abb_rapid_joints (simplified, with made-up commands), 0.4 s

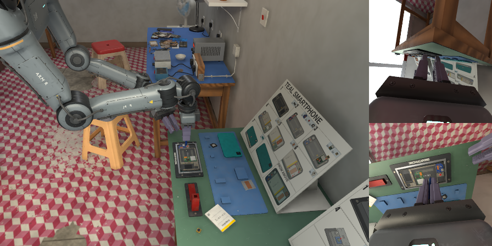R joints 16 -2 -9 81 0 -96 17, 520 -172 90, 1 0 -100, 14 99 0, 7. L joints 12 -8 4 55 -55 -27 -28, 501 -43 34, 33 -80 -50, 93 37 0, 18. Torso joints 583. Base. Camera 303 -944 721, 21 79 -58, 97 -24 3
T_ROB_R: MoveAbsJ [15.7,-2.4,-8.6,80.8,0.5,-96.3,16.6], v10, fine, tool0;
T_ROB_R: g_MoveTo 7.3;
T_ROB_L: MoveAbsJ [12.1,-8.1,3.8,55.4,-54.8,-27.1,-27.8], v10, fine, tool0;
T_ROB_L: g_MoveTo 17.7;
Set_torso [583.2];
Set_base [0.0,0.0,0.0];

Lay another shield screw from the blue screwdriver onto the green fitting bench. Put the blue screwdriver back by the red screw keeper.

T_ROB_R: MoveAbsJ [15.8,-2.4,-8.6,82.2,0.5,-97.9,16.6], v30, fine, tool0;
T_ROB_R: g_MoveTo 6.5;
